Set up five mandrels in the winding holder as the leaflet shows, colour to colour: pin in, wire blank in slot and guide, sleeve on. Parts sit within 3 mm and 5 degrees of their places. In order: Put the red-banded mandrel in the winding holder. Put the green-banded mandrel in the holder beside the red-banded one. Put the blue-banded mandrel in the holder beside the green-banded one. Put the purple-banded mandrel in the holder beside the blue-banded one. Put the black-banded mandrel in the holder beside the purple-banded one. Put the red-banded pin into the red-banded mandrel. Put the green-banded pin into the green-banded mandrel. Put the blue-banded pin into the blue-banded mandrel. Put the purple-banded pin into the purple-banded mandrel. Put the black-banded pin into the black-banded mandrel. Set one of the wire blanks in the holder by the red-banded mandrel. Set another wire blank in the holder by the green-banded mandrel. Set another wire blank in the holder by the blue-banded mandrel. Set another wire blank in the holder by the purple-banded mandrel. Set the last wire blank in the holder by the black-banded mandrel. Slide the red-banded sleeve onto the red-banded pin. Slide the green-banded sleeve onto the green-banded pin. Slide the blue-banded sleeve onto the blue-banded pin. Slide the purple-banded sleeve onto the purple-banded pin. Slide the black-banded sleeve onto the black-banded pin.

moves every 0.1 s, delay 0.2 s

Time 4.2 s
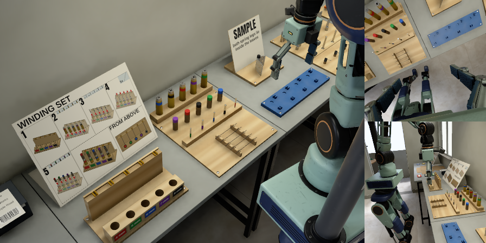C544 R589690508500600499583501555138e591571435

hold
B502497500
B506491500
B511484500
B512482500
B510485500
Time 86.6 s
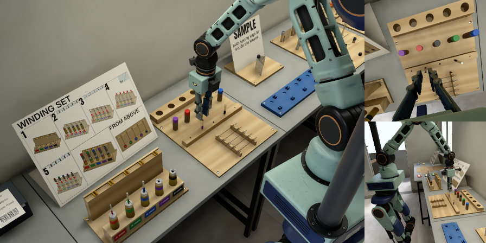C544 R520735505499600499572501569020e567597475

R499503499500500499500
R499509500501500499500
R500513500
R500513500
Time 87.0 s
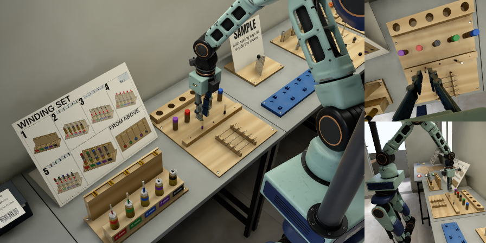C544 R520737505500600500572500569020e565598475

R500510500
R500507500
hold
R500501500
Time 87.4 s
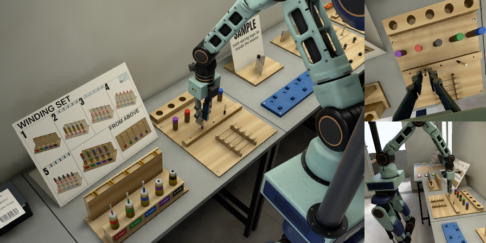C544 R520742505500600500572500569020e564601476

hold
hold
R500500500500500500480
hold
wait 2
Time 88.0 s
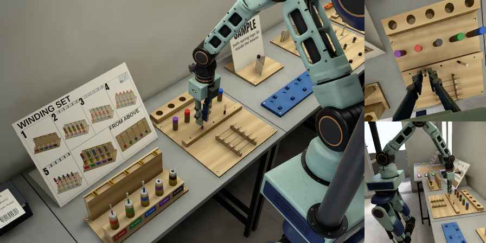C544 R520742505500600500572500569010e563601476

hold
hold
R500493500
R500481500
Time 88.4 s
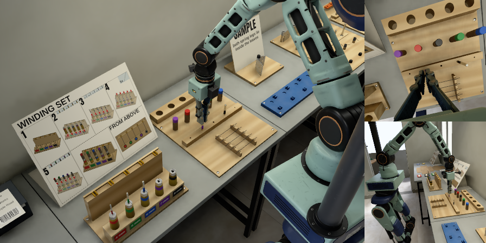C544 R520742505500600500572500569006e563601476

R497470493
R491466480
R484470468
R479478458
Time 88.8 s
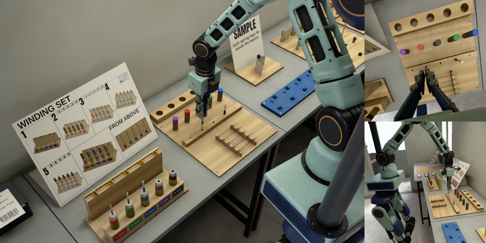C544 R519731501500600501572500569006e566593470

R477484453
R477486452
R477487451e492490479
R477487451
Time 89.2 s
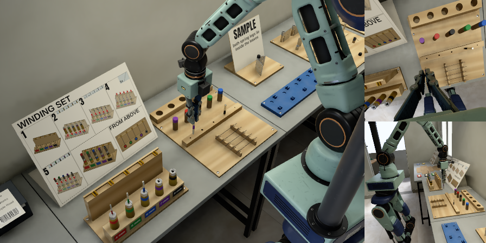C544 R509722482500600501572499569006e563586458

R477487452499500500500
R477487452
R477486452
R477487452
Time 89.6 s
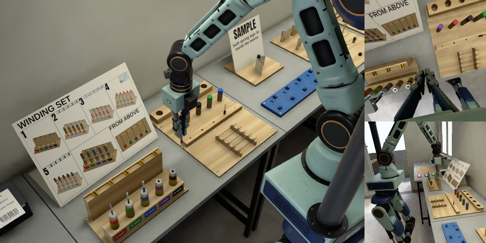C544 R500716460501600501572499569006e559583448

R477488452
R477489451
R481496458
R487506473
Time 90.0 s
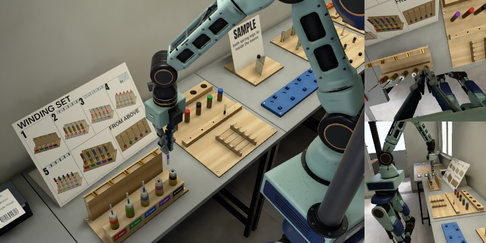C544 R490711438501600501572499569006e554582438

R492509486
R497505495
hold
hold
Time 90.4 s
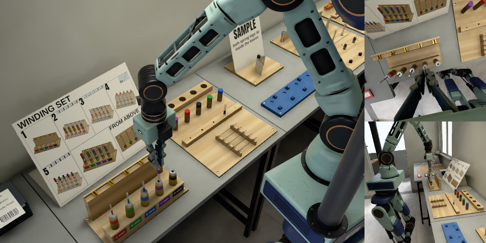C544 R486713430501600500572499569006e550584436

hold
R500503500
R500505500501500500500
R500506500
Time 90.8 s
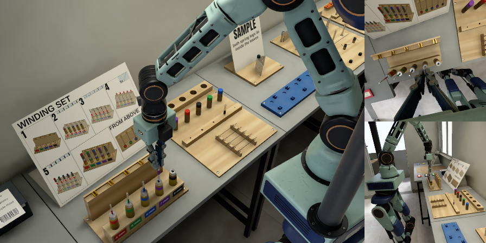C544 R486714430501600500572499569006e550584436

R500506500
R500507500
R500508500
R500510500
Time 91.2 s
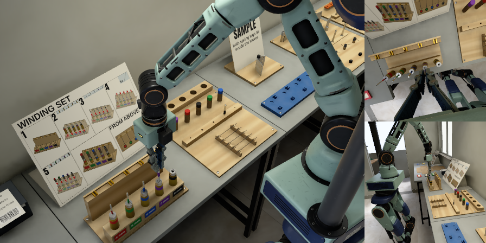C544 R486716430501600501572499569006e548585436

R500510500
R500508500
R500505500
hold
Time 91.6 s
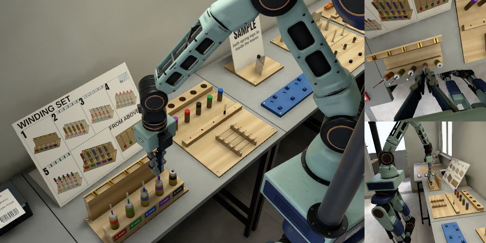C544 R486721430501600501572499569006e546587436

hold
hold
R500500500500500500514
hold
hold
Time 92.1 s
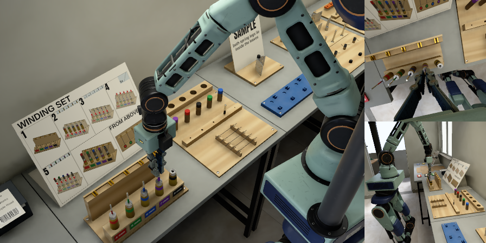C544 R486721430501600501572499569006e546587436

hold
hold
hold
R500494500
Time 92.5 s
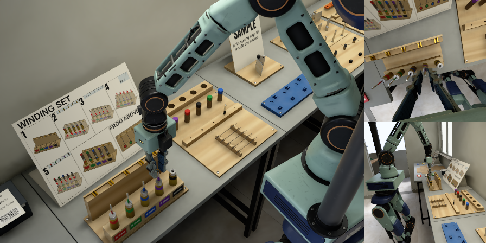C544 R486721430501600501572499569020e546587436

R500482500
R505476507
R513478520
R520487533
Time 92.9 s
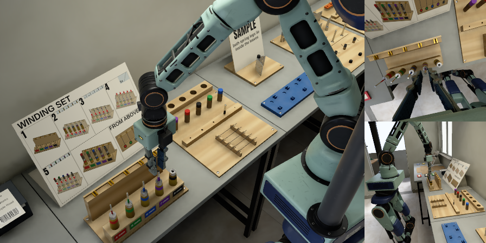C544 R487715431500600501572499569020e550584436

R523499540
R525507543e516498519
R526509544
R527510544
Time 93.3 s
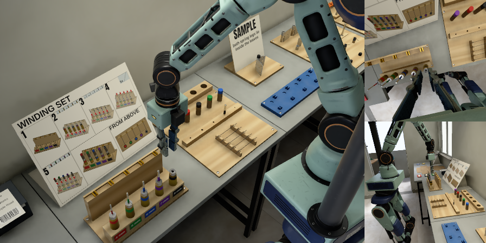C544 R496713448500600501572499569020e558581442

R526510544500500500500
R526510544
R526509543
R526510544
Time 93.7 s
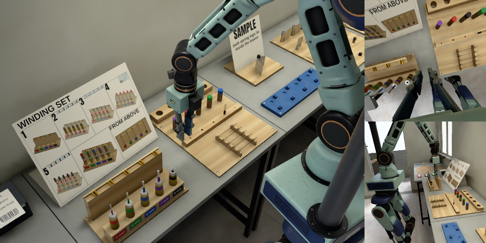C544 R507717467500600500572500569020e564582450

R526510544
R526509544
R527509544
R526510543
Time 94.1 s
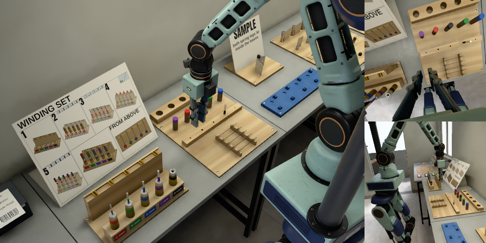C544 R519721487500600500572500569020e569584459

R526510543
R526509543500500500500
R526509543e517514524
R526511542
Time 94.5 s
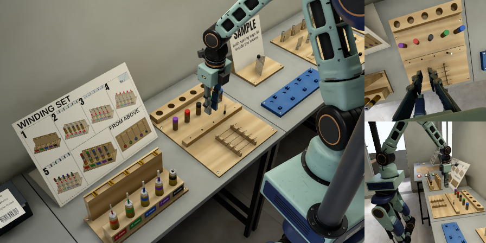C544 R530725506500600500572501569020e575589469

R525514541
R520516533
R512517520
R506514510
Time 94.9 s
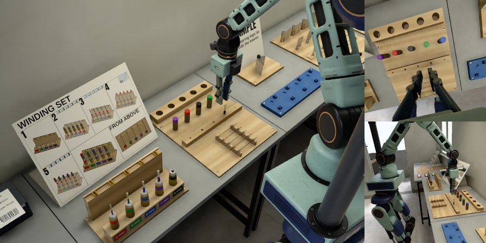C544 R540731523500600499572501570020e581597480

hold
hold
hold
hold
